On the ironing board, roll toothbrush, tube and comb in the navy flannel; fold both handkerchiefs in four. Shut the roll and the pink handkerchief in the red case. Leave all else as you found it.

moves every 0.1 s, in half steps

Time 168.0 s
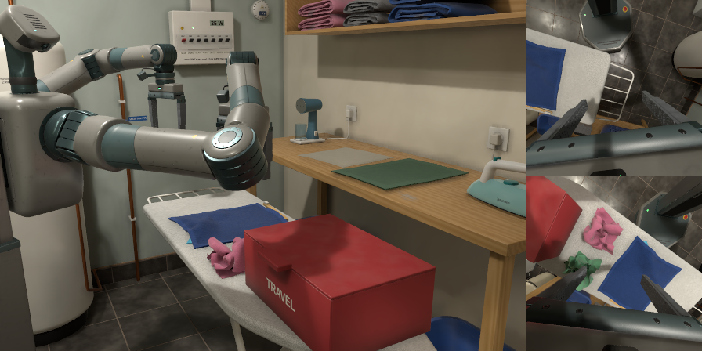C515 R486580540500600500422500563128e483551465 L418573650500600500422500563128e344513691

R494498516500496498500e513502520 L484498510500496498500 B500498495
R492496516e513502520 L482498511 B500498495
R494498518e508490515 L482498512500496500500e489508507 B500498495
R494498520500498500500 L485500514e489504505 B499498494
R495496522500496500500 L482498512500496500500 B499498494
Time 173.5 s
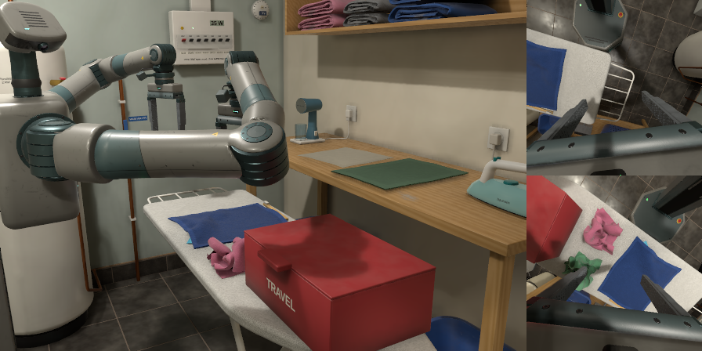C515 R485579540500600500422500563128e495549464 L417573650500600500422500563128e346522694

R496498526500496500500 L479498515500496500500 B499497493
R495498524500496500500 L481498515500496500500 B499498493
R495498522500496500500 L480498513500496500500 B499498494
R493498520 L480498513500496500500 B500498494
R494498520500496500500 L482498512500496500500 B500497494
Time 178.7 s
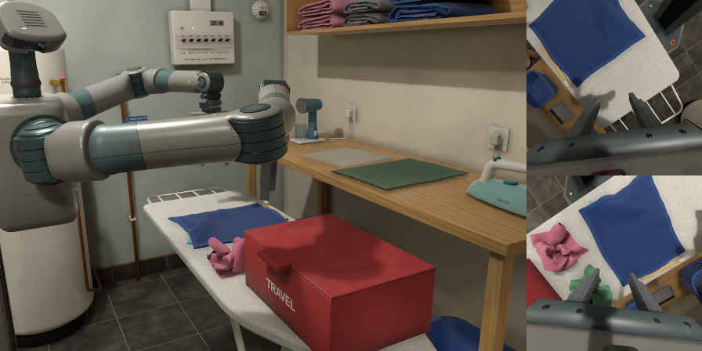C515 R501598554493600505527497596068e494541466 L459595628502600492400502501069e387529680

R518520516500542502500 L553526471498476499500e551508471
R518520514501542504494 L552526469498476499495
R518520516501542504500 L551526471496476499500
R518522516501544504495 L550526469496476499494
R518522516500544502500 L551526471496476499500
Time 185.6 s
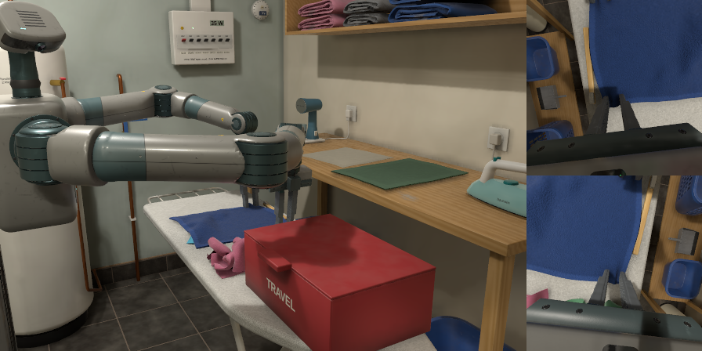C515 R512625562494599513590499544024e495554471 L488625612506599488411500455024e412544664

R491504496 L491504496
R491504496500500500494 L491506496500500500494
R491504496
R491504496500500500495 L491504496498500500495
R491504496 L491504496
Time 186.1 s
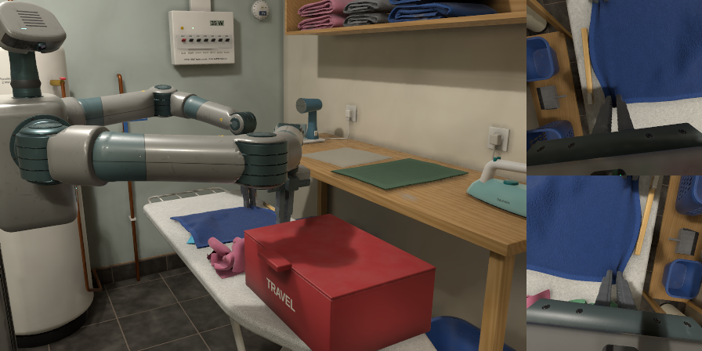C515 R511625562495599513590499544010e495554470 L487625611507599488411501455011e411544664

R491506496498500500497 L491506496498500500497
R491504496 L491506496
R491504496 L489506497
R490506494 L489506497
R490506494 L489506497
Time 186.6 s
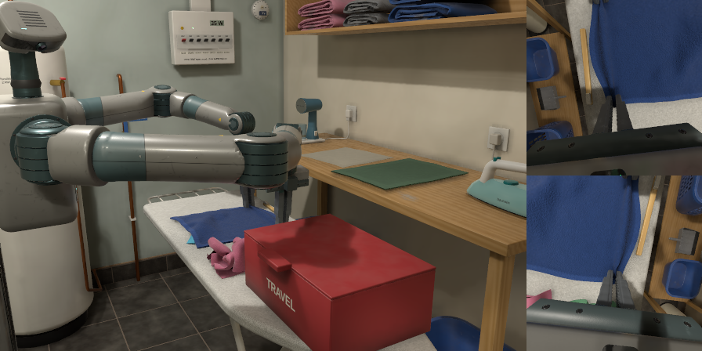C515 R510625561495599513590499544008e495554470 L486625611507599488411501455009e411544665

R493504496500500502500
L491504498500500502500
R495506497 L494506499
hold
hold
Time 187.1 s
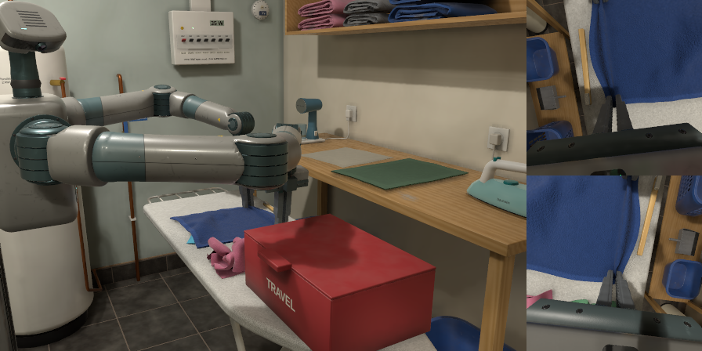C515 R510625561495599513590499544008e495554469 L486625611507599488411501455009e411544665

R493498498 L494498499
R493490498 L491490498
R491476496 L488474495499500502500
R488460495498498500500 L486460493
R484444494498498500500 L482444492
R480436493 L477436491
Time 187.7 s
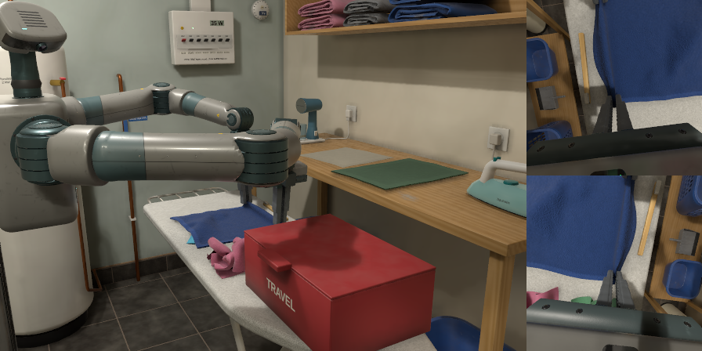C515 R508620560494599513590500544008e494551468 L484620610506599488411500455009e410541665

R475432490 L472432488
R472432486 L472432486
R469432483 L468432485
R465434482 L465434484
R463434482 L463436482
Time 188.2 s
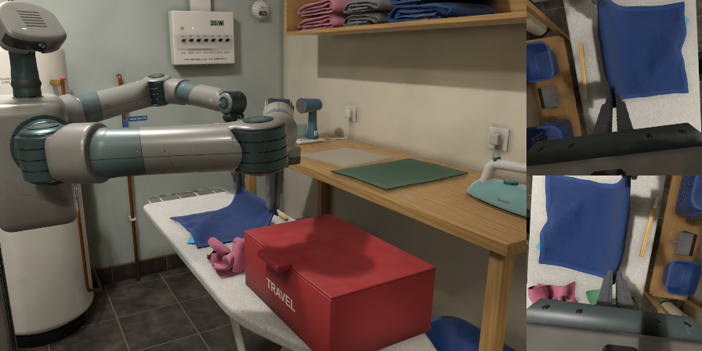C515 R503607558494599512589500545008e494545466 L479607607506599487411500455009e407534667

R461438483 L463436482
R461438483 L460438481e486460501
R458438481 L460438481
R458440477e492462485 L456440480
R456440478e492462485 L454442478
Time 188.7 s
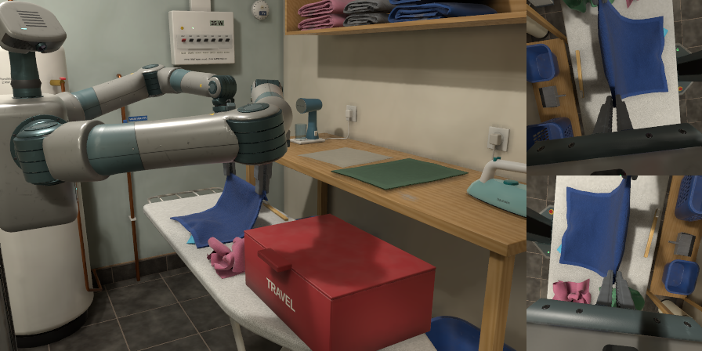C515 R497596555494599512590500545008e493539462 L472596604506599488411500455009e403525668

R453444476e492468485 L452444479
R451444477 L451444477
R451446477 L451446477
R451446477 L451446477
R451444477 L451446477
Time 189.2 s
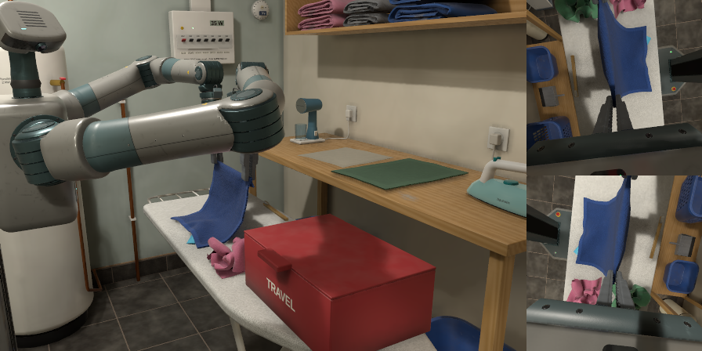C515 R487584550494599512589500545008e491532458 L462584599506599488411500455009e399518668

R451444477 L451444477
R454442478 L454442478
R456440478 L456440480
R458440479 L458438481
R458438481 L460436481e484462494
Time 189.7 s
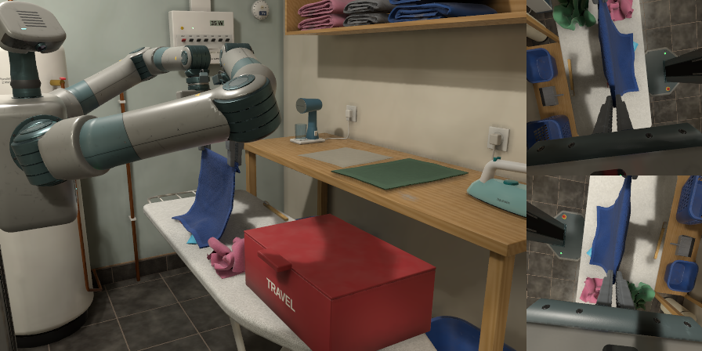C515 R478573545494599512589500545008e489526455 L454573595506599488411500455009e395512668

R461436483 L461436483e484460492
R463434482 L463434482e484460492
R463434484 L463436484e484464492
R465434484 L465434484e485466489
R465434484 L465434484e485466489
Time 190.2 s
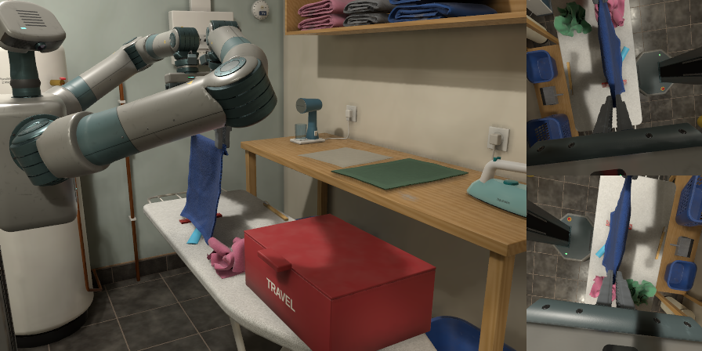C515 R471561542494599512589500545008e487519454 L447561591506599488411500455009e391503667

R468432485 L468434485e485466489
R470436487 L470438487e487468489
R474444488 L474444488e489472488
R480456493 L479454491
R484466494 L484466494
